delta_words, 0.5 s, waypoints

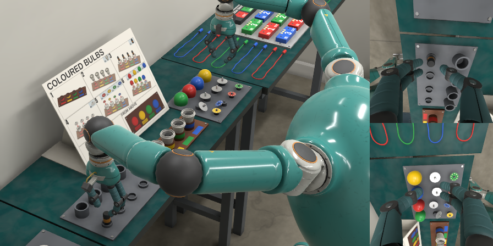R 145 1029 1893, -1 100 0, 89 1 -46, 34, tips 0 -26 145, 12 25 147, -12 25 147. L -182 1077 1172, 1 100 0, -88 1 47, 33, tips 0 26 146, 12 -25 147, -12 -25 147. Base. Camera 1143, 1 57 82, 100 -2 0

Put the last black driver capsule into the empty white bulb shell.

R up 1 tipaway 0 open 1t500500500i500500500m500500500 L down 24 tipaway 0 close 19t500490500i500509500m500510500 B500500500
